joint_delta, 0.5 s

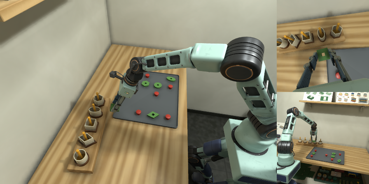R joints -16 35 -35 92 -134 -41 -52, 670 -53 955, 43 9 -90, 19 -98 0, 45. Torso joints 302. Base. Camera 454 461 1606, 13 -69 -71, -98 -20 1

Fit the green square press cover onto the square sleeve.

R413570449342454432704491 B500500500
